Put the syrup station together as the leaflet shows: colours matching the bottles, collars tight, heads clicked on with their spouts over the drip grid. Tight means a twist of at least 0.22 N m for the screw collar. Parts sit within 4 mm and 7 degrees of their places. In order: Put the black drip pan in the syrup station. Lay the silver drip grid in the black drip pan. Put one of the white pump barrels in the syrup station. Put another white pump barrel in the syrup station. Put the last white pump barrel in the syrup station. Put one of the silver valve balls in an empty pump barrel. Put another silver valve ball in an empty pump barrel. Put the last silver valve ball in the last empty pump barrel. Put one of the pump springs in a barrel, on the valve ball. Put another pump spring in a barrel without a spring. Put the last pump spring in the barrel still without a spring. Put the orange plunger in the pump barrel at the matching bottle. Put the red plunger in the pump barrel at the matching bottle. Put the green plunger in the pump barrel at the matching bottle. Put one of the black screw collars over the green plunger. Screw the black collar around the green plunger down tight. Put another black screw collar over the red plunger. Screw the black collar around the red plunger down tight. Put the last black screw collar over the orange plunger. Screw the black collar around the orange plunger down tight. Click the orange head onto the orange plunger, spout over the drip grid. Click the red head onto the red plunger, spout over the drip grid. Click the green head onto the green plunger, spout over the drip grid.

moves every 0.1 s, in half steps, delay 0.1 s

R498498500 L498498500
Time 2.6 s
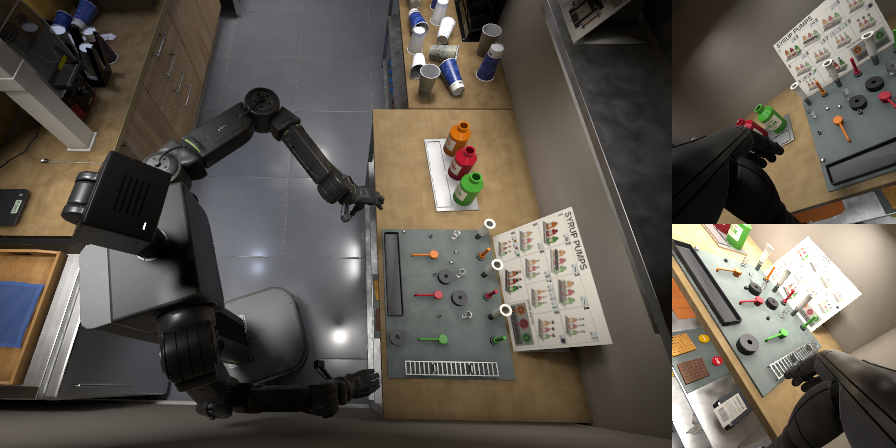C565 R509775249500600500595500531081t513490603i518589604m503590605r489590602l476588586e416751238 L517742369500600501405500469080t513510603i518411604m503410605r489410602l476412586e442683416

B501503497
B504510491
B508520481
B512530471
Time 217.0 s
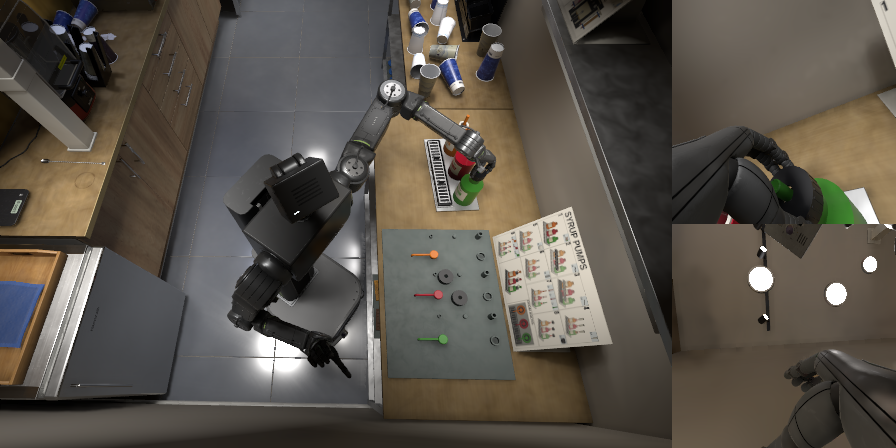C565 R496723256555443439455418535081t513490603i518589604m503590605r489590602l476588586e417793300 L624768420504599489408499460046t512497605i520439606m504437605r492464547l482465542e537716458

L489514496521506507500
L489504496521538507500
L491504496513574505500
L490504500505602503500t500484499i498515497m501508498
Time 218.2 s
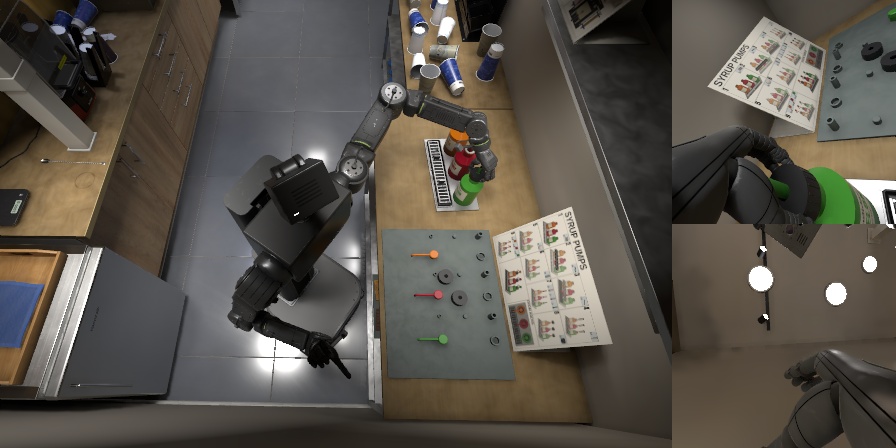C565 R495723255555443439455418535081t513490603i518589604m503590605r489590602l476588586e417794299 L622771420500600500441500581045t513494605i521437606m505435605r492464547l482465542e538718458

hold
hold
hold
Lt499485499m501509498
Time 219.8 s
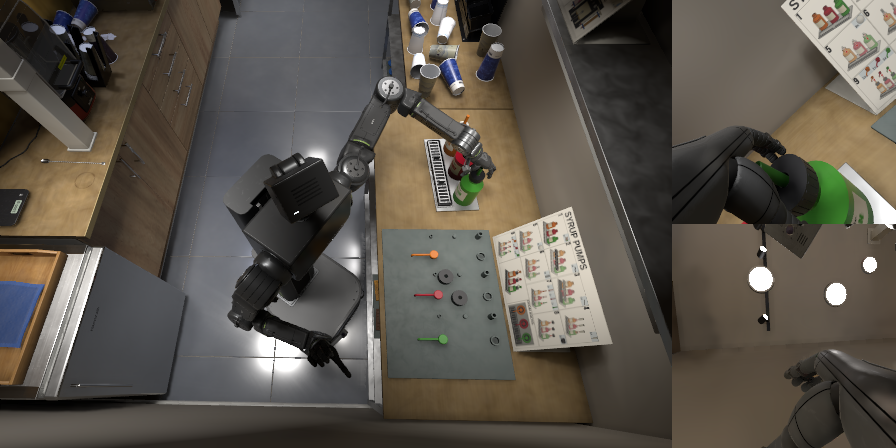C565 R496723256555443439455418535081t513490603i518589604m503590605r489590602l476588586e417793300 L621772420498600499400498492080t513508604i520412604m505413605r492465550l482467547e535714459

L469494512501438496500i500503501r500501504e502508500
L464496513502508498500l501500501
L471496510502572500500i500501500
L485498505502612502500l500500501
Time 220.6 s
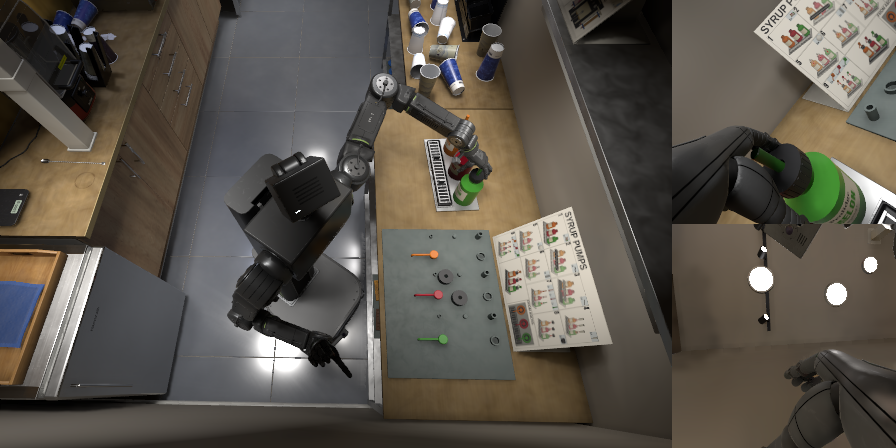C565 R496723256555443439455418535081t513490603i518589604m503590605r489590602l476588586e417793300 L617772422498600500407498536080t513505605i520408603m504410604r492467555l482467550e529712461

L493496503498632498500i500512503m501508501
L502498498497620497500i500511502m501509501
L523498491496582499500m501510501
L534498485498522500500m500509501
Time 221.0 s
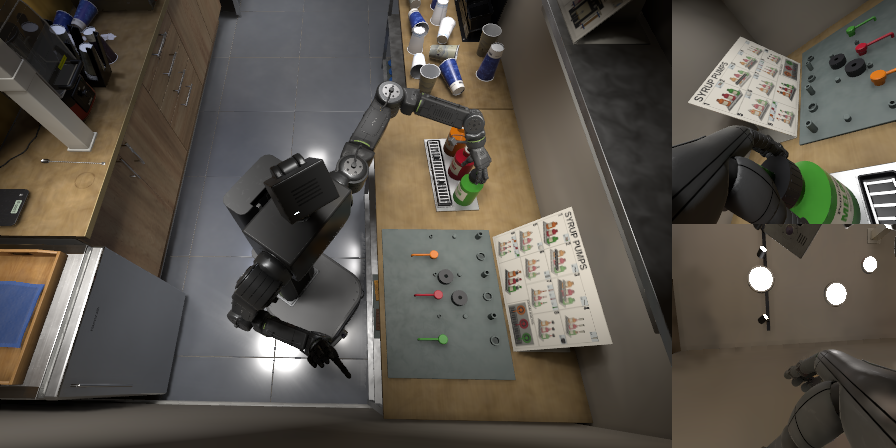C565 R496723256555443439455418535081t513490603i518589604m503590605r489590602l476588586e417793300 L617772422500600500455500589075t513506605i521421606m506414605r492467555l482467550e536718459

L526498485500452500500i499498500
L510498492502400500500i499494499m500498500
L498494498500374498500i499494499m500496500e447474525
L494492499498368498500i500496499m500495500
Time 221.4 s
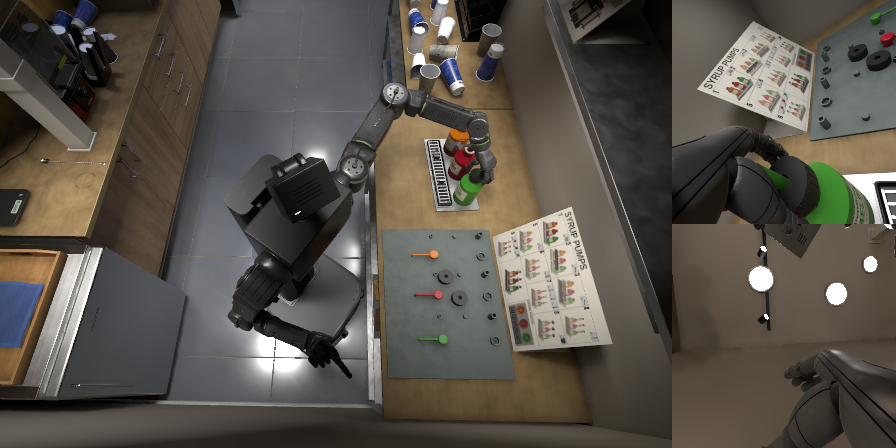C565 R496723255555443439455418535081t513490603i518589604m503590605r489590602l476588586e417793300 L622772421498600501432498574074t513505605i520419606m506419606r492467555l482467550e539718458

L497492495499370496500
L499496494499372496500
L501496494499370496500
L498494498499372494500
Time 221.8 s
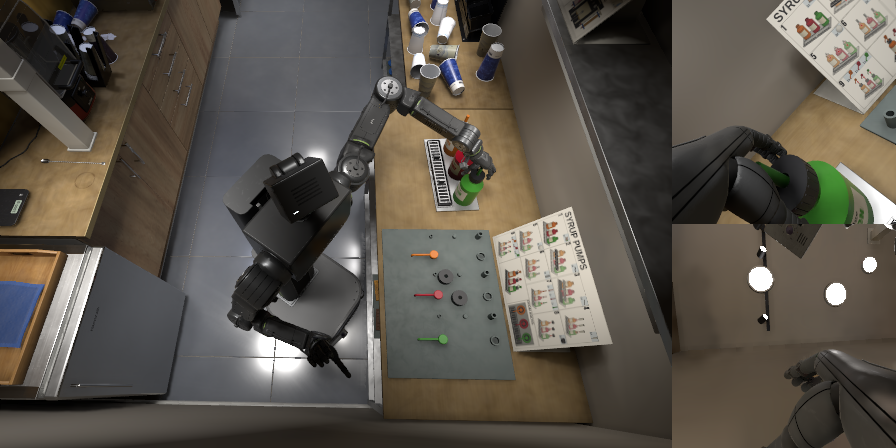C565 R495723256555443439455418535081t513490603i518589604m503590605r489590602l476588586e417793300 L621772421497600500400497506077t513506605i520416605m506416606r492467555l482467550e534714460

L483494504499406494500
L465494511501458496500
L465496511500530498500e455492521
L476496507502586500500
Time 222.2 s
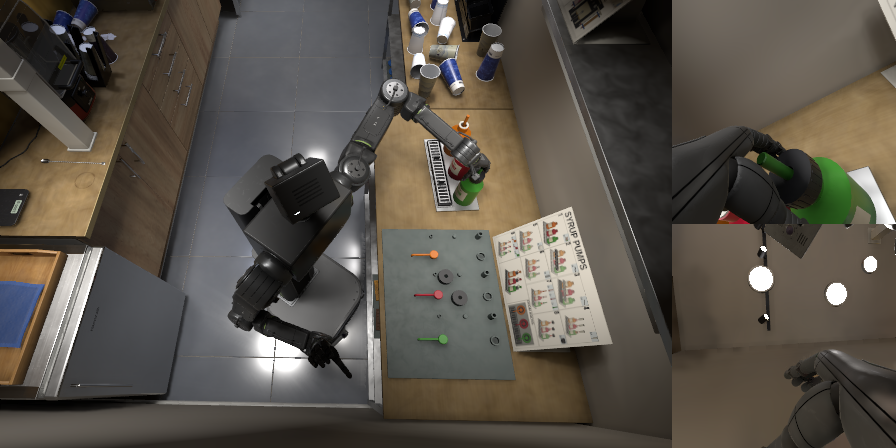C565 R496723255555443439455418535081t513490603i518589604m503590605r489590602l476588586e417793300 L618772421500600499409500459077t513506605i520416605m506416606r492467555l482467550e538714458

L489498504502618500500
L494498501500628500500
L496498499500628500500i501508503m500502500e487508505
L494496499498626498500i501511504
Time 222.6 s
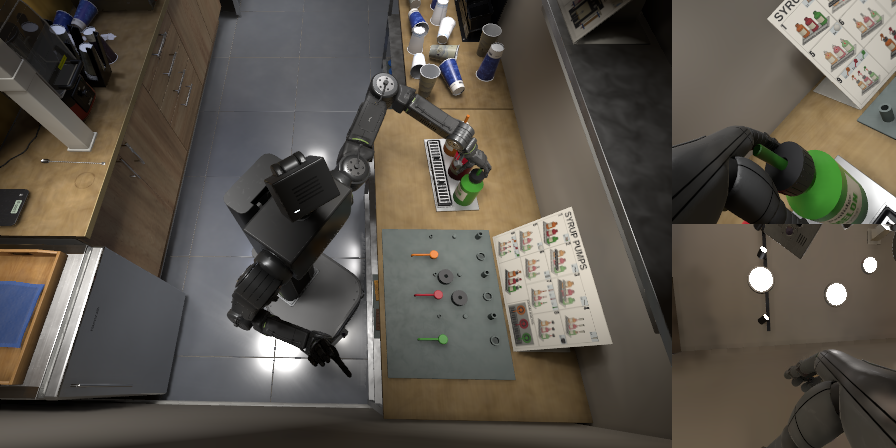C565 R496723256555443439455418535081t513490603i518589604m503590605r489590602l476588586e417792300 L617772422498600500403498524080t513506605i519407602m505411605r492467555l482467550e530712461

L494496501498628498500i501513504m501507500
L496498501496632499500i501513503m501509500
L509498498496610499500m501510500
L527498487496566499500i499506501m500510501
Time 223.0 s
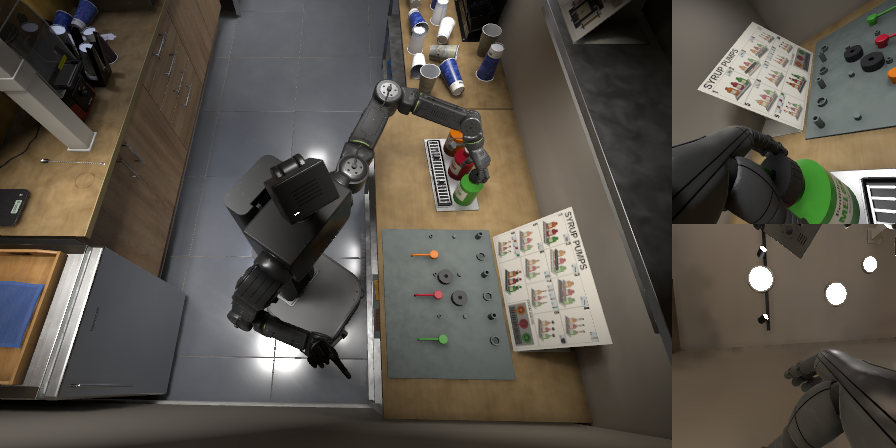C565 R495723255555443439455418535081t513490603i518589604m503590605r489590602l476588586e417793300 L617772422499600501446499584077t513506605i521419606m505412604r492467555l482467550e534717460

L532498484498498498500m500508501
L521498488500434500500i499496500
L505496495502390500500i500494499m500497500
L497494497500374498500m500495500e445470525
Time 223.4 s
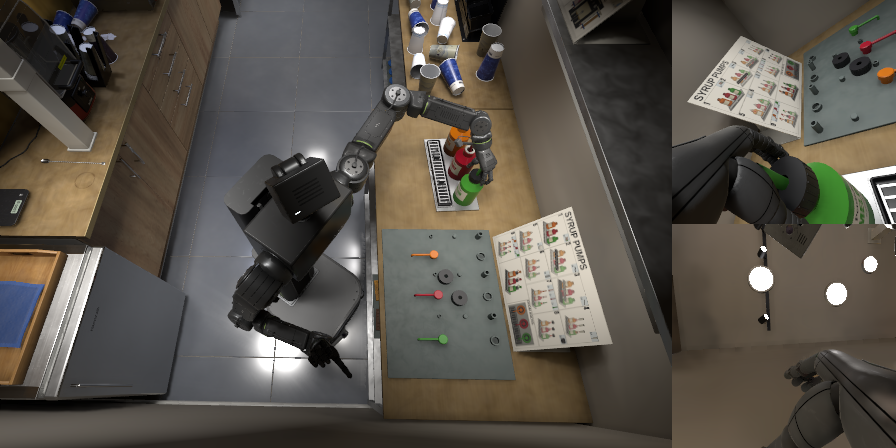C565 R496723255555443439455418535081t513490603i518589604m503590605r489590602l476588586e417793300 L622773421499600500443499582073t513506605i520419607m505421605r492467555l482467550e540719457

L495492497499372496500i500498499
L497494493499374496500
L499496494498374498500
L501496496499370496500i500496498
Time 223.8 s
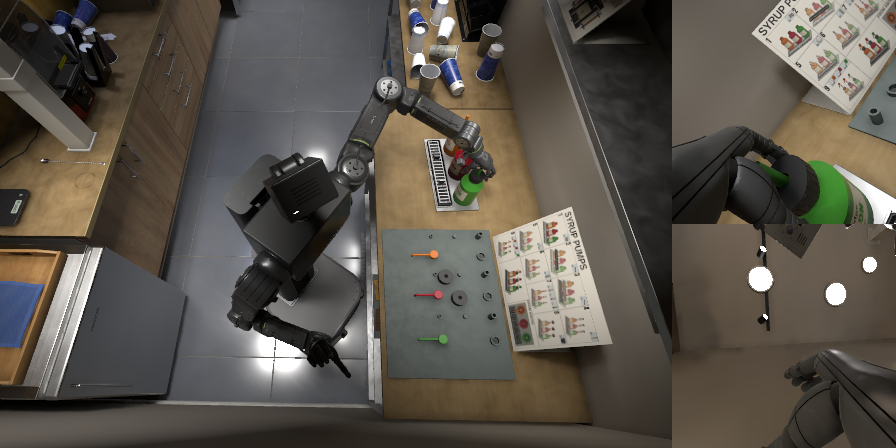C565 R495723256555443439455418535081t513490603i518589604m503590605r489590602l476588586e417793300 L621772421497600500402497520075t513506605i520419607m505416605r492467555l482467550e534714460

L496494499499378494500
L478494508501416494500i500496499
L465496511501470496500
L467496511500542500500e450488522
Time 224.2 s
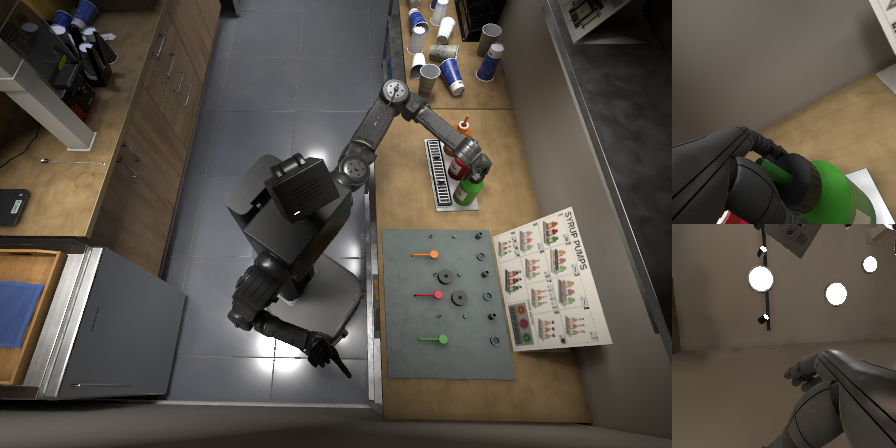C565 R496723255555443439455418535081t513490603i518589604m503590605r489590602l476588586e417793300 L620772421500600499409499459076t513506605i520418606m505416605r492467555l482467550e539715458

L478498506500594502500
L489498502500622502500i500503500
L494498499500628500500i502507501
L494498499500628498500i502511502
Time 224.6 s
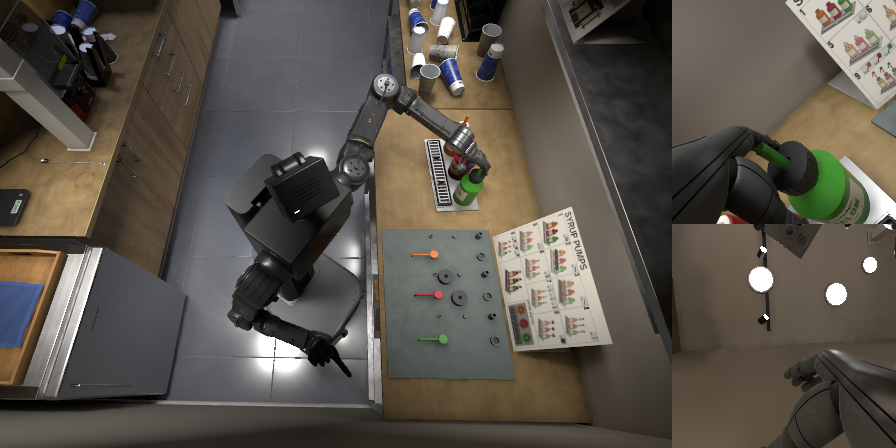C565 R496723256555443439455418535081t513490603i518589604m503590605r489590602l476588586e417793300 L617772423498600500400498509080t513506605i518406602m505413605r492467555l482467550e531712461

L492498500501626496500i502514503
L493498503498630498500i501513502m501506501
L495498503496632499500i500510501m500508501
L498496502496602499500m500509501
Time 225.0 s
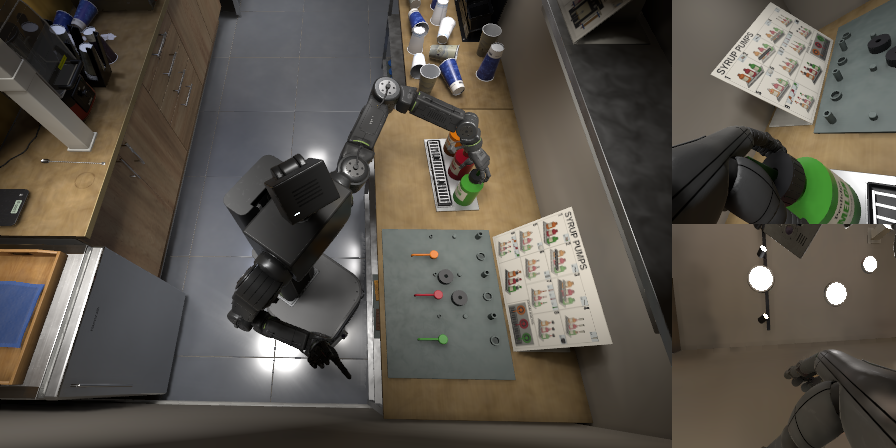C565 R495723255555443439455418535081t513490603i518589604m503590605r489590602l476588586e417793300 L617772422499600502434498575080t513506605i521416604m505410605r492467555l482467550e532715461

L498496500497558497500i499504501m500509501
Li499500501m500508500
Li499495501
Li500495500m501506500
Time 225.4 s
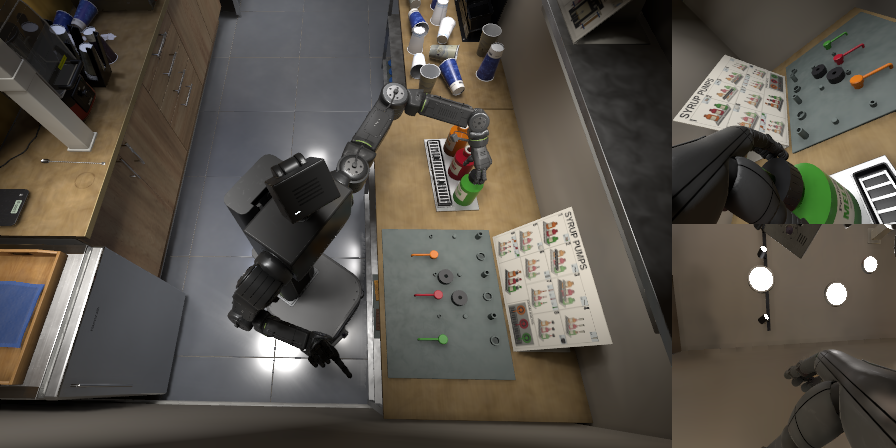C565 R496723256555443439455418535081t513490603i518589604m503590605r489590602l476588586e417793300 L617772422500600500464500593075t513506605i520421606m505416605r492467555l482467550e539718458

hold
Li500499499
L498496500500500500500r499499501
L512496492i500499500
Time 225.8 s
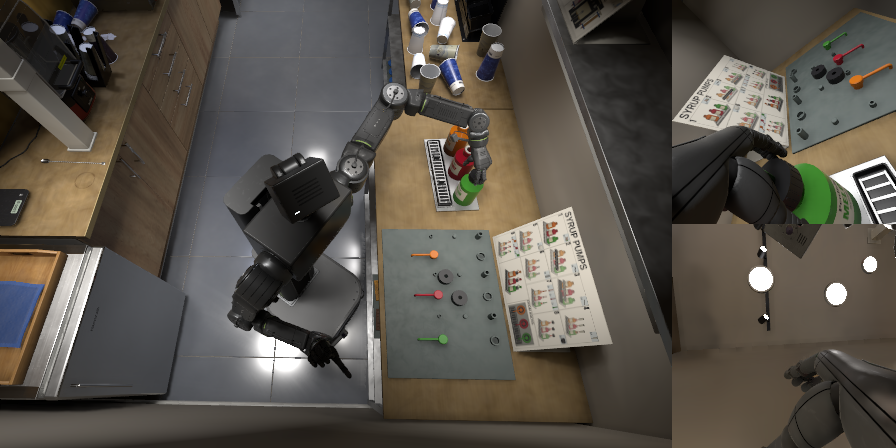C565 R496723256555443439455418535081t513490603i518589604m503590605r489590602l476588586e417793300 L617772422500600500464500593077t513506605i520417605m506416605r492467555l482467550e539718458

L528498486500498500500
L530498486500464500500
L521498490500418500500m499500500e470494516
L505498497500384500500m499496500r500500499
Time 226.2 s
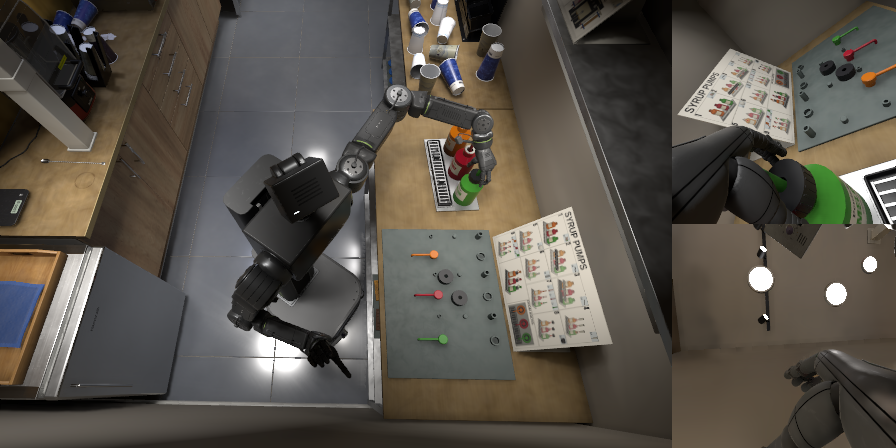C565 R496723256555443439455418535081t513490603i518589604m503590605r489590602l476588586e417793300 L621772420499600500455499589075t513506605i520415605m506421605r491466556l482467550e542719456

L497494497500372498500m499495500
L493492496499374496500m500496500
L497494493499376496500
L499494494499374496500
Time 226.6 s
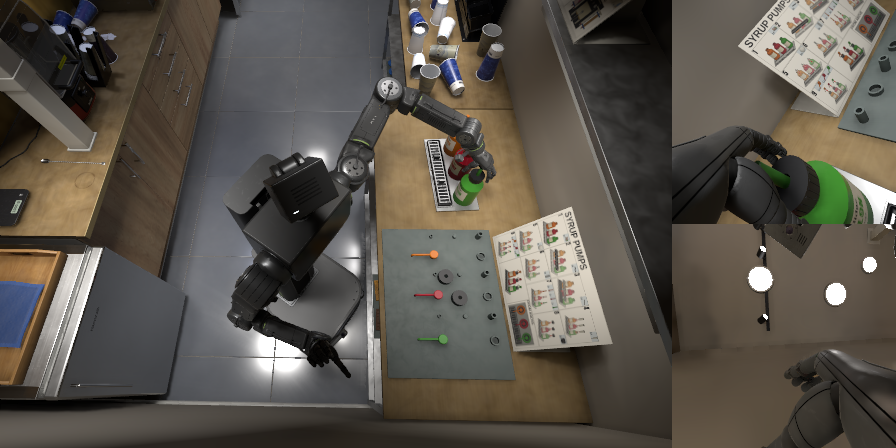C565 R495723256555443439455418535081t513490603i518589604m503590605r489590602l476588586e417793300 L621772421498600501406497535077t513506605i520416605m505416605r491466555l482467550e534715460

L503496497499368496500
L494494501501384494500
L474494509501424494500e511512496
L463496512501486496500e475498511
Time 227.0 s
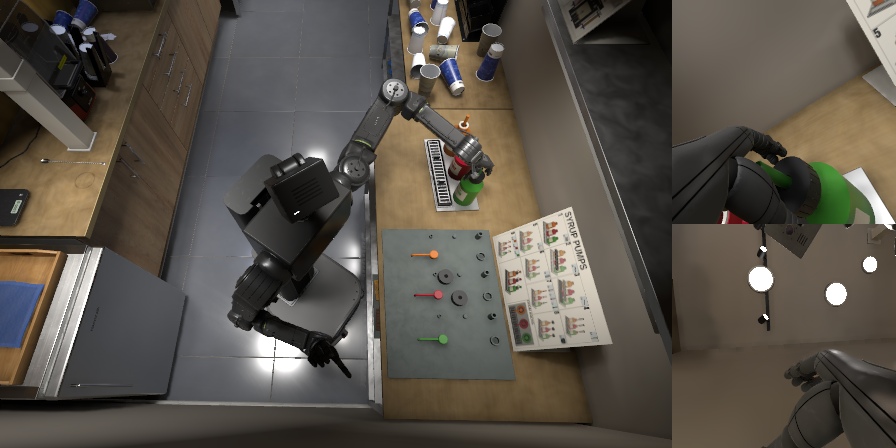C565 R496723256555443439455418535081t513490603i518589604m503590605r489590602l476588586e417793300 L621772420499600499407499464077t513506605i520416605m505416605r491466555l482467550e538714458

L469496510500554500500e446484523
L480498506502602502500e444476521
L491498502500624500500e453484517
L496498499500628500500i501507502e476496509
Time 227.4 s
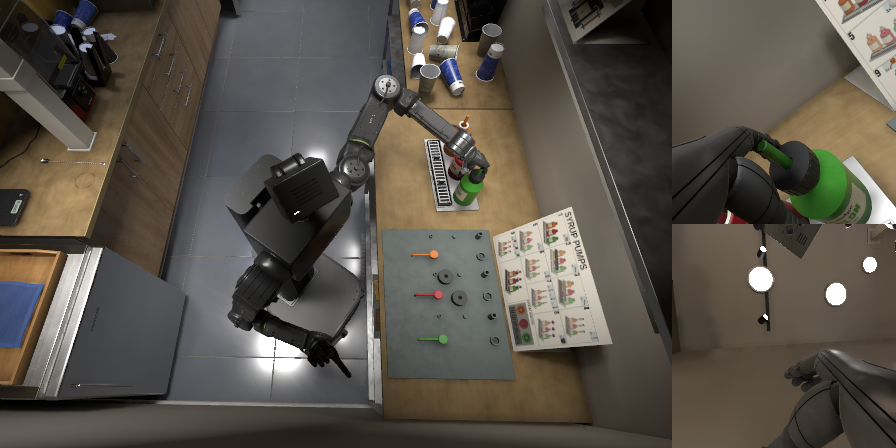C565 R496723256555443439455418535081t513490603i518589604m503590605r489590602l476588586e417793299 L617772422498600500400498494080t513506605i519408603m505414605r491466555l482467550e532713460

L497496497498626498500i501511503
L494496499500626498500i501513504m501506501
L494496501498630498500i500512503m501508501
L498496502497630497500i500511503m501509501
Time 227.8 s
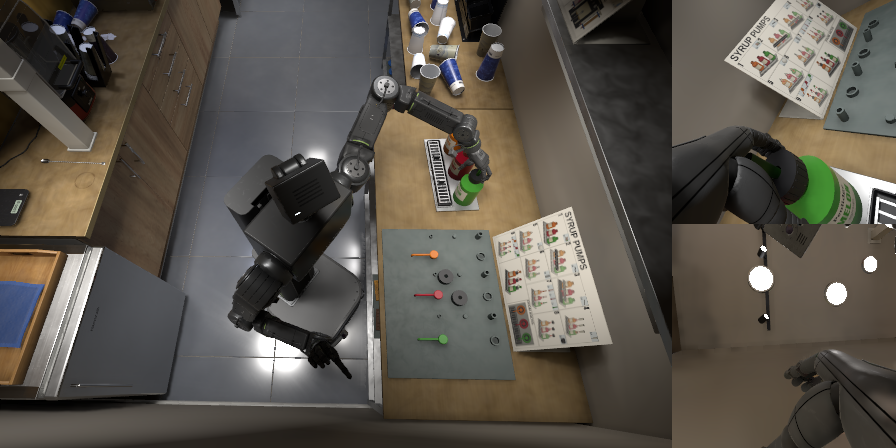C565 R496723255555443439455418535081t513490603i518589604m503590605r489590602l476588586e417793299 L617772422498600501423498563080t513506605i521414605m505410605r491466555l482467550e531714461

L516498493496594499500m501509501
L532498484496544499500m500509501
L530498484500470500500i499499500m500506500
L516498491502414500500i500494499m500499500
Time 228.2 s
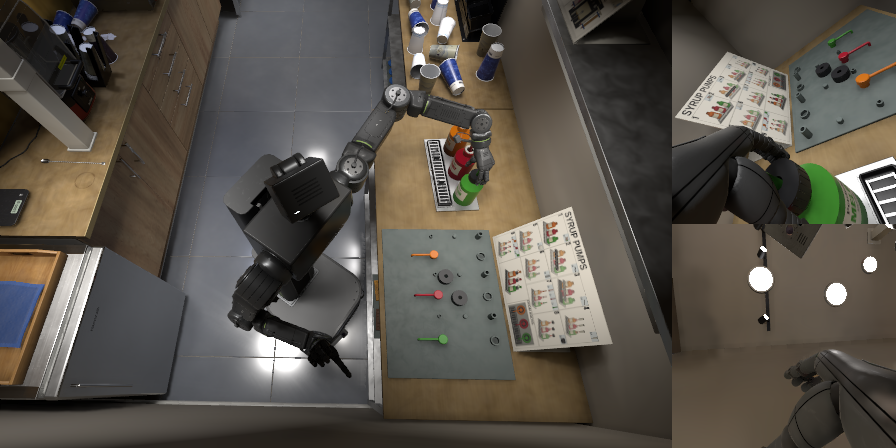C565 R496723256555443439455418535081t513490603i518589604m503590605r489590602l476588586e417793299 L620772421499600499461500592072t513506605i520423607m506420606r491466555l482467550e541719457

L500496498502380498500m500496500e445474527
L494494499498372498500i500496499
L495492495497374495500
L499496494497374495500m500499500
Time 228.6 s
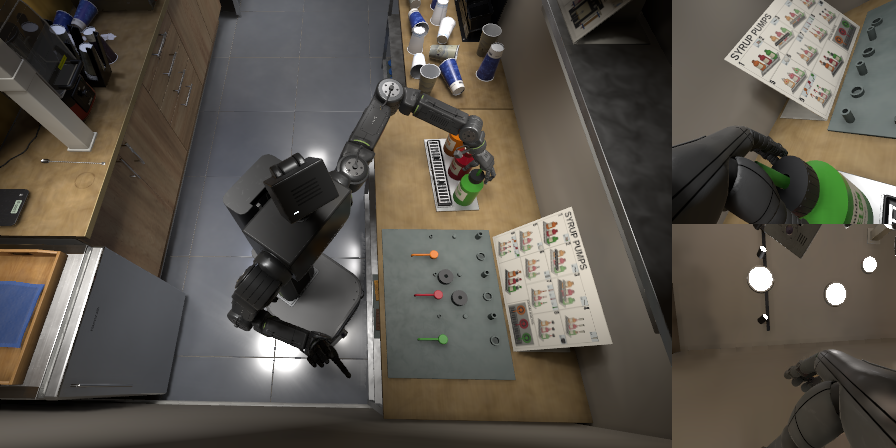C565 R495723256555443439455418535081t513490603i518589604m503590605r489590602l476588586e417793300 L621773421498600501413497548076t513506605i520417606m506417606r491466555l482467550e535716459

L501496494499372496500
L501496496499366496500
L489494502501390494500
L469494510501434496500
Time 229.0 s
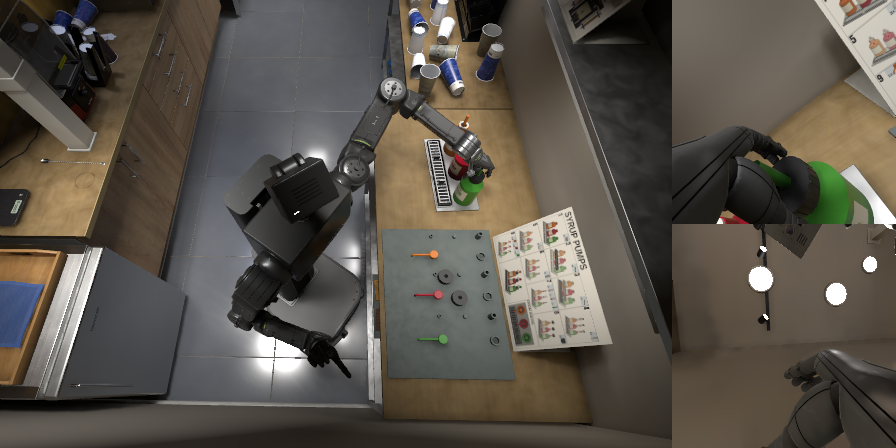C565 R496723256555443439455418535081t513490603i518589604m503590605r489590602l476588586e417793300 L621773420498600499403498475077t513506605i520416606m506416606r491466555l482467550e537714458

L464494513500502498500e466490515
L471496510500566500500e444486525
L485498505500610500500
L492498500500626500500
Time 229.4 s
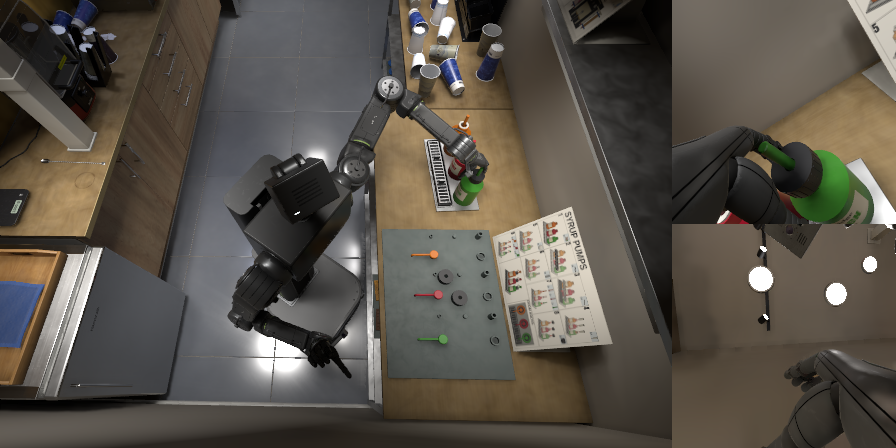C565 R496723256555443439455418535081t513490603i518589604m503590605r489590602l476588586e417793300 L617772422499600499402499479079t513506605i519411604m506416606r491466555l482467550e534713459

L495498497500628498500i501507502
L495496497500624498500i502511503m500503500
L494496499498622498500i501513503m501506500
L495496503498628498500i501512503m500508501
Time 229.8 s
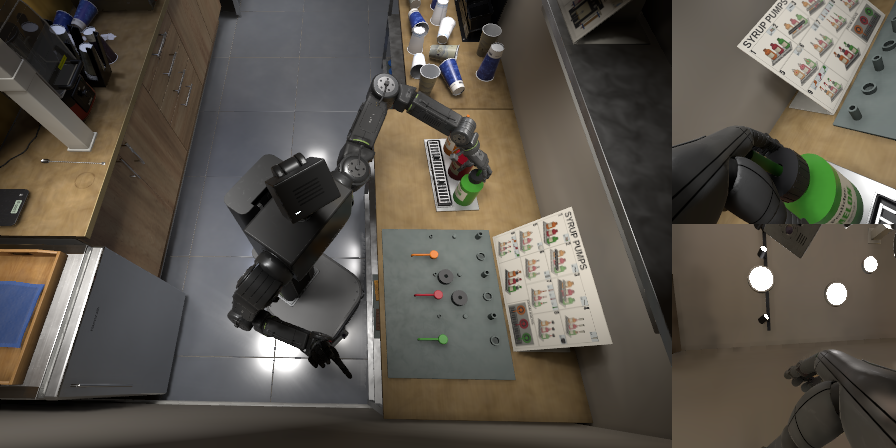C565 R496723255555443439455418535081t513490603i518589604m503590605r489590602l476588586e417793300 L617773422498600501414498551080t513506605i520411604m505410605r491466555l482467550e530712461

L500496500497624497500i500510502m500509501
L518496492497588497500m500509501
L532498484496536499500m500509500
L528498486500464500500i499496500
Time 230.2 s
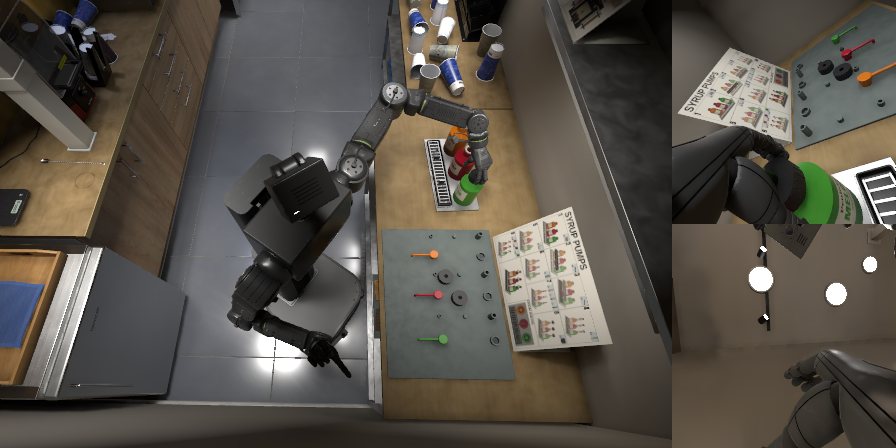C565 R496723256555443439455418535081t513490603i518589604m503590605r489590602l476588586e417793300 L619772422500600500461500592073t513505605i520422606m505417605r491466555l482467550e539718458

L514498491502410500500i499494499m500499500e466488517
L500496498500378498500m500496500e445478527
L495494497498372498500i500497499
L495492495497374497500m500497500
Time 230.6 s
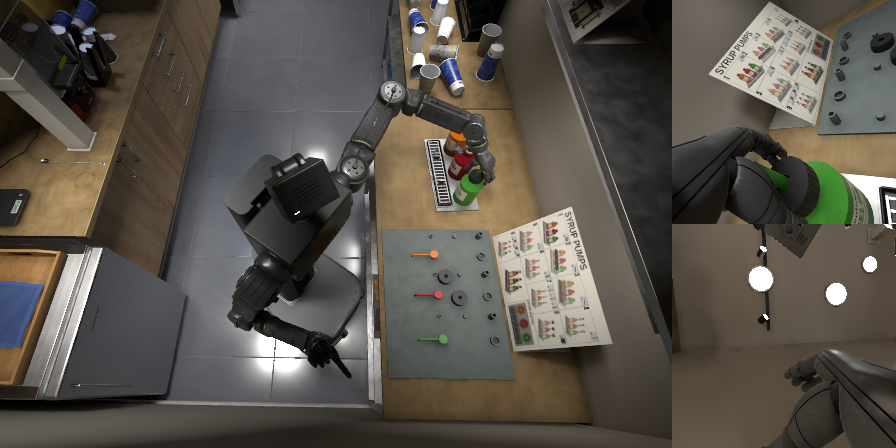C565 R496723256555443439455418535081t513490603i518589604m503590605r489590602l476588586e417793300 L622773421498600501422498562076t513506605i519417605m505418605r491466555l482467550e537717459

L497494493498374498500
L501496494499372496500
L503496497501368494500
L489494504501394494500
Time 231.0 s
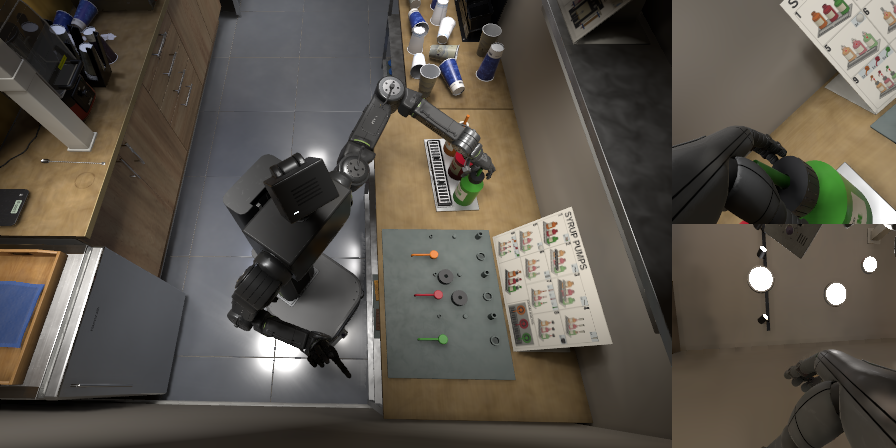C565 R496723256555443439455418535081t513490603i518589604m503590605r489590602l476588586e417793300 L621773420497600499400497492077t513506605i520416605m505416605r491466555l482467550e535713459

L469494512
L463494512501508496500
L472496508500572500500e442480524
L485498503500612500500e444480521
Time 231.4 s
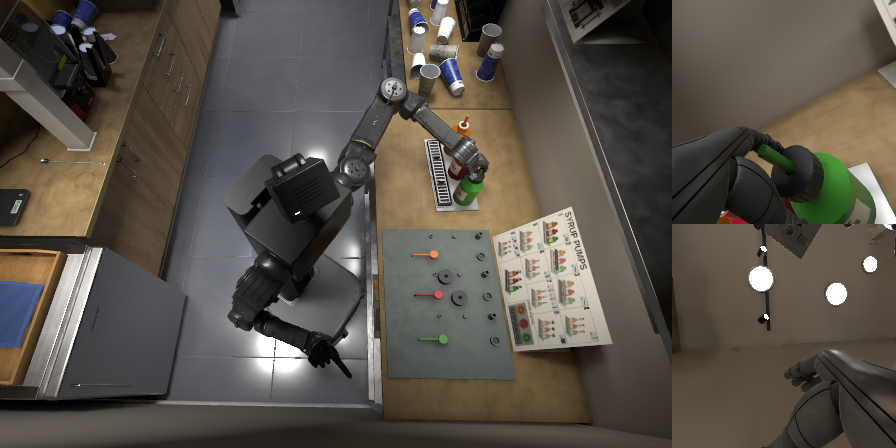C565 R496723255555443439455418535081t513490603i518589604m503590605r489590602l476588586e417793300 L618772422500600500406500465078t513506605i520415605m505416605r491466555l482467550e537713458

L494498499500626500500i501503501e464490513
L496496499500626498500i502508503
L496496499498624498500i502511504m501504501
L496496501498624498500i501512504m501507501
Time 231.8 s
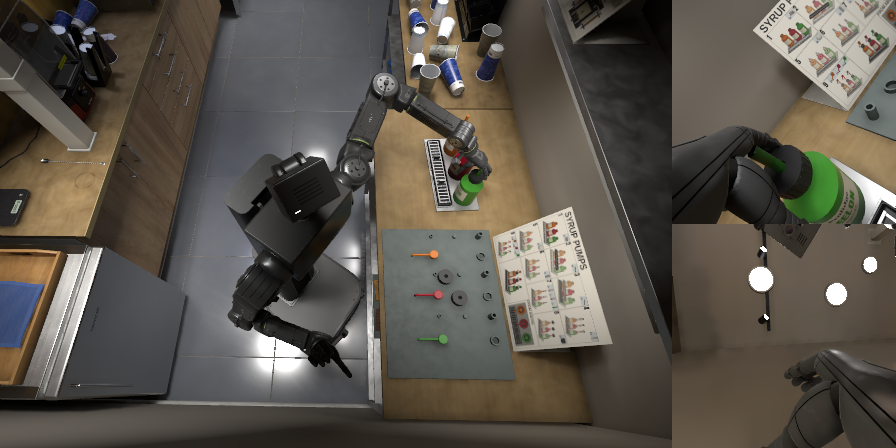C565 R496723256555443439455418535081t513490603i518589604m503590605r489590602l476588586e417793300 L617773422498600501407498536080t513506605i520409603m505410604r491466555l482467550e530711461

L496498501498630498500i500512503m501509501
L496496501497622497500i499510502m501510501
L496496499496584499500i499507501m501510501
L498496500498542500500i499503500m500509500
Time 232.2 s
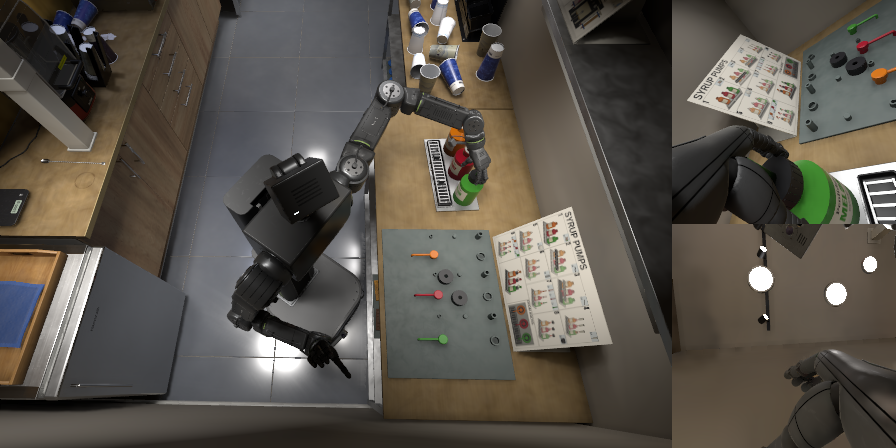C565 R496723256555443439455418535081t513490603i518589604m503590605r489590602l476588586e417793300 L617773422500600500454499589076t513506605i520421607m505413605r491466555l482467550e536717459

L496496499i500497499m500507500
Li500494499
Li500494499
Lr501501500
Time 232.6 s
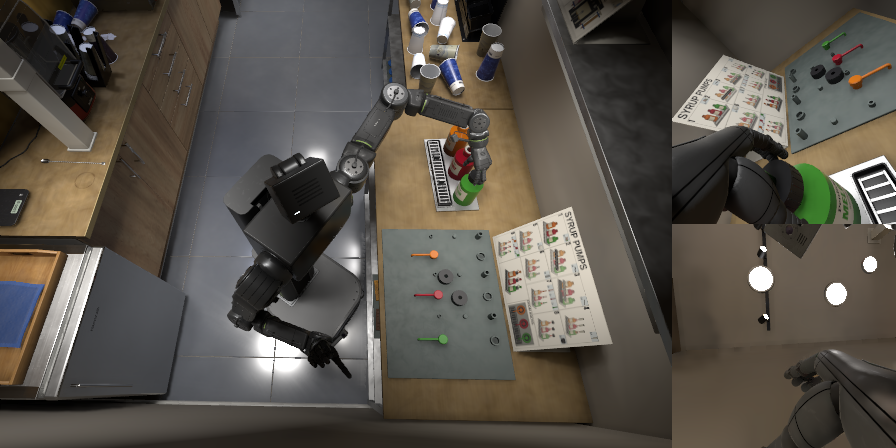C565 R496723255555443439455418535081t513490603i518589604m503590605r489590602l476588586e417793300 L617772422500600500464500593076t513506605i520417606m505416605r491466555l482467550e539718458

L500498498
L517498489
L530498486500486500500r500500501
L527500487500444500500m499503500
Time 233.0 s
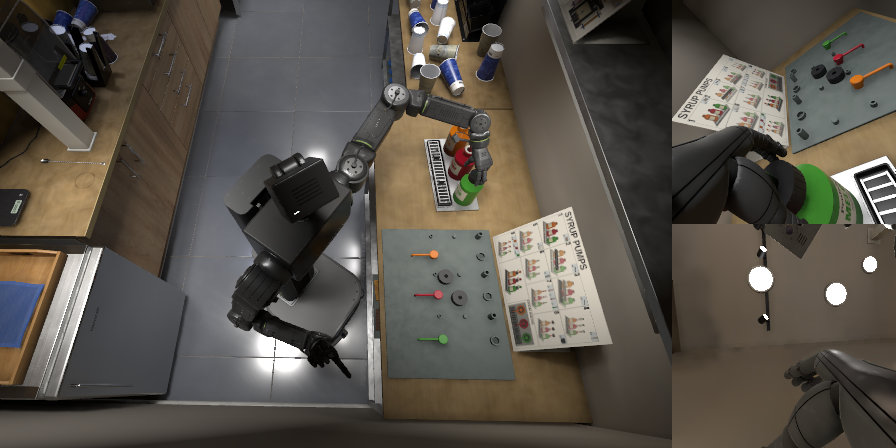C565 R495723256555443439455418535081t513490603i518589604m503590605r489590602l476588586e417793300 L619772421500600500464500593075t513506605i520416605m506419605r492467555l482467550e540718457

L514500493500402500500m500497500r499499500e461486520
L500496498500378498500m500495500e447474525
L495492497499374496500
L495492495499374496500
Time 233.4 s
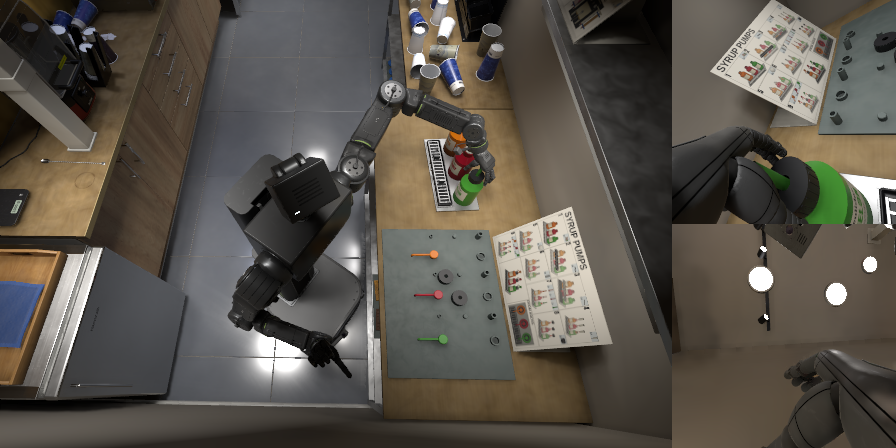C565 R496723256555443439455418535081t513490603i518589604m503590605r489590602l476588586e417793300 L621773421497600501421497561076t513506605i520416605m506417605r491466556l482467550e537717459

L497494493499374496500m500499500
L501496494499370496500
L500496498499368494500
L487496505501400494500
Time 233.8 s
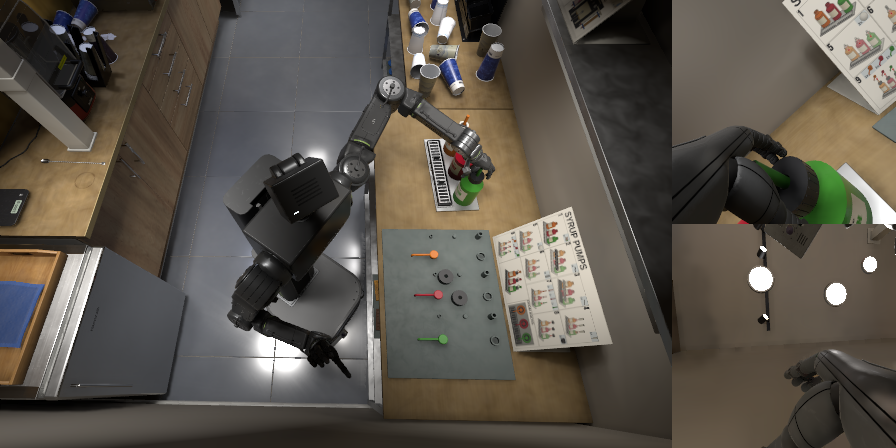C565 R496723256555443439455418535081t513490603i518589604m503590605r489590602l476588586e417793300 L621773420498600499401498490077t513506605i520416605m506416605r491466555l482467550e535713459

L467494511
L464496513500516498500e462488516
L474496507500576500500e442480524
L487498503500614502500e446484521
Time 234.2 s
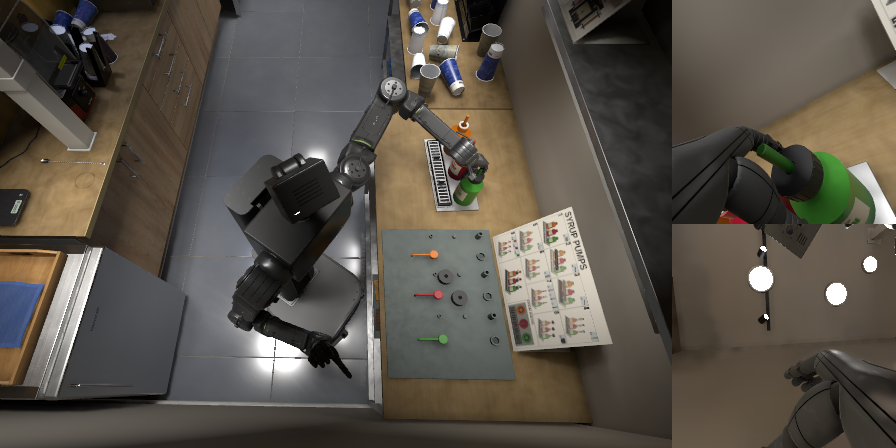C565 R496723255555443439455418535081t513490603i518589604m503590605r489590602l476588586e417793300 L617773422500600500406500466078t513506605i520414605m506416605r491466555l482467550e537713458

L494496501500624500500e464490513
L496496499500624498500i501508503
L494496499500620498500i501511504
L494496501498622498500i501512504m501507501
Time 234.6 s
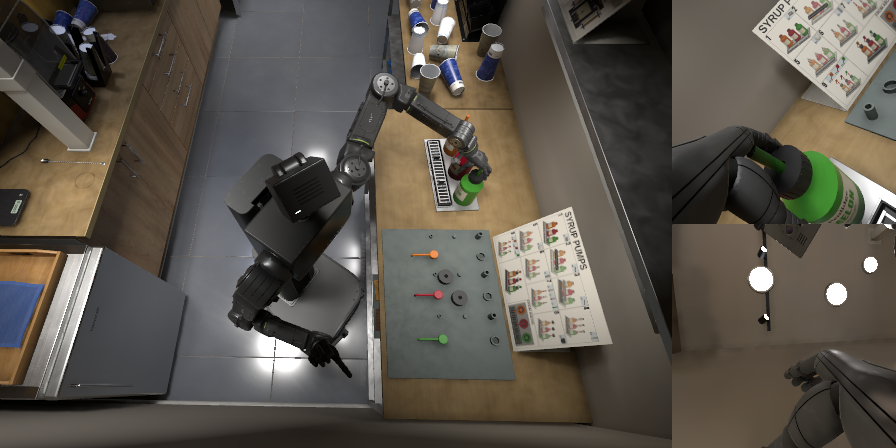C565 R496723256555443439455418535081t513490603i518589604m503590605r489590602l476588586e417793300 L617773422498600501407498536080t513506605i520409603m505410604r491466555l482467550e530711461

L494498501498628500500i501512503m500508501
L502498498496622499500i500511502m500510501
L520498492497586497500m500510501
L532498484498530498500m500509501
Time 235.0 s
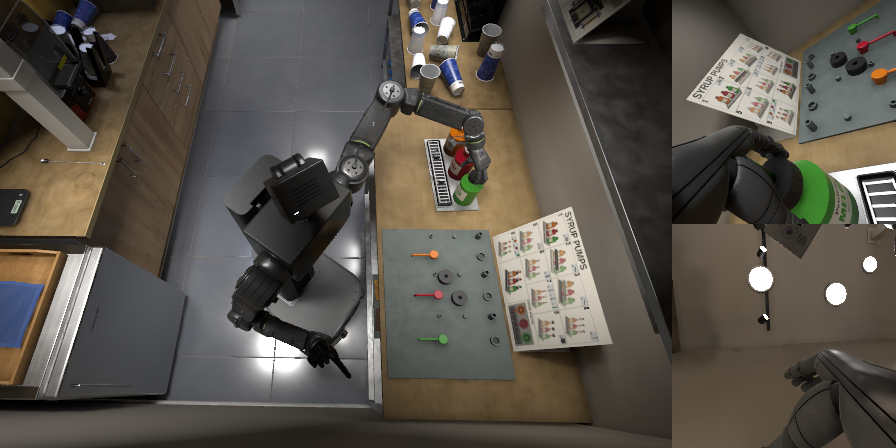C565 R495723256555443439455418535081t513490603i518589604m503590605r489590602l476588586e417793300 L617773422499600501454499589075t513506605i521421607m505414605r491466555l482467550e536717459

L526498485500458500500i500496499
L512498492502404500500i500494499m500498500
L500494498500376498500i500494499m500495500e447472525
L494494499498372498500
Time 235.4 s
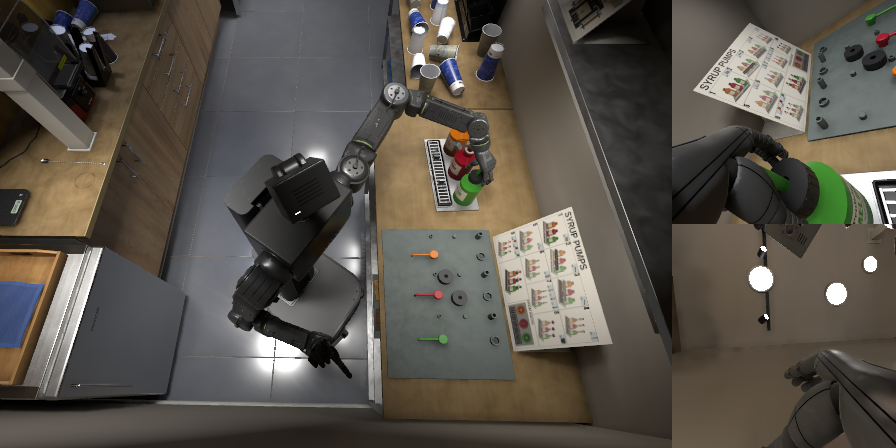C565 R496723255555443439455418535081t513490603i518589604m503590605r489590602l476588586e417793299 L622774421498600501434498575074t513506605i520418606m505419606r491466555l482467550e539718457

L495494495497374495500
L499496494497374495500
L501496494499370496500m500499499
L501494496499368496500
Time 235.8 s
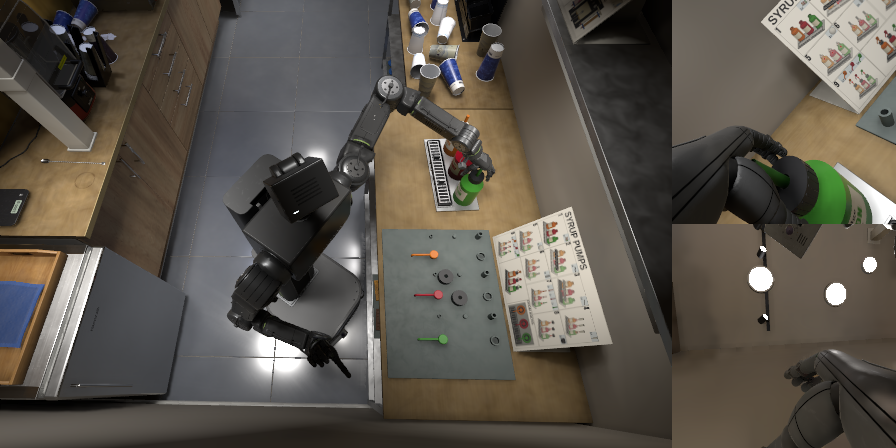C565 R496723256555443439455418535081t513490603i518589604m503590605r489590602l476588586e417793300 L621773420498600500400498500077t513506605i520416605m505416606r491466555l482467550e535713459

L487494503501398496500
L467494511501446496500
L464496513502516498500
L472498508502578500500e442480524
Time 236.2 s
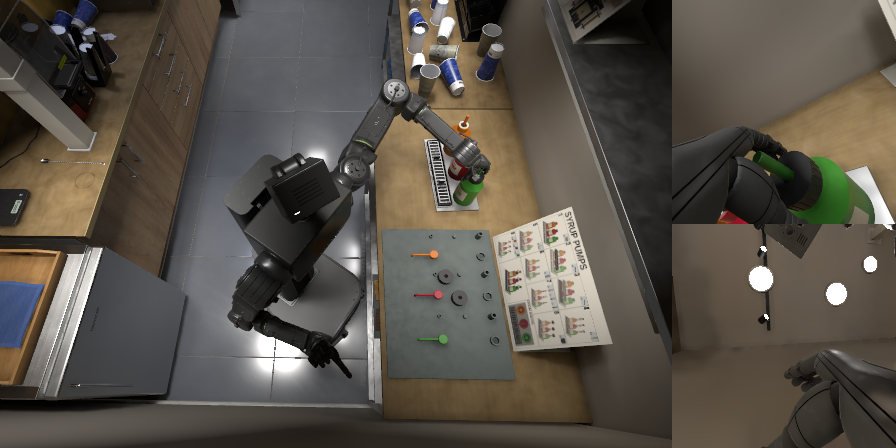C565 R496723255555443439455418535081t513490603i518589604m503590605r489590602l476588586e417793300 L619773421500600499409499458077t513506605i520416605m505415605r491466555l482467550e539714458

L485498503500614500500e447480519
L494496499500624500500i500504501e464490513
L496496499498622498500i501509503
L496496499498620498500i501512504m501505501
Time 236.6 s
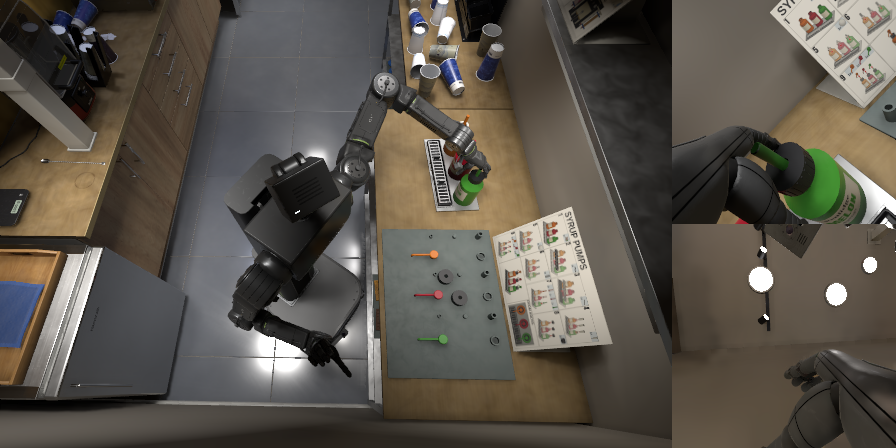C565 R496723256555443439455418535081t513490603i518589604m503590605r489590602l476588586e417793299 L617773422498600500402498519080t513506605i519408603m504411604r491466555l482467550e530711461

L494496501498622498500i500512504m501507502
L493496503498628498500i500512503m501509502
L500498500497622497500i499510502m501510501
L520498492496584499500i499507501m501511501
